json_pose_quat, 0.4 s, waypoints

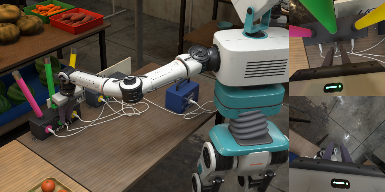R 451 -280 232, 0 0 -100, -35 -94 0, 30. L 163 808 74, 17 15 -97, 66 -75 0, 27. Base. Camera -1239 670 1068, 83 -14 -54, -16 -99 0
{"right": {"position": [0.451, -0.280, 0.232], "rotation": [0.001, -0.984, 0.176, 0.001], "gripper": 0.030}, "left": {"position": [0.163, 0.808, 0.074], "rotation": [0.041, -0.931, -0.348, -0.104], "gripper": 0.027}, "base": [0.000, 0.000, 0.000]}

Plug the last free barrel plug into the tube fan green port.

{"right": {"position": [0.451, -0.281, 0.232]}, "left": {"position": [0.137, 0.740, 0.119], "rotation": [0.037, -0.931, -0.348, -0.102], "gripper": 0.030}}
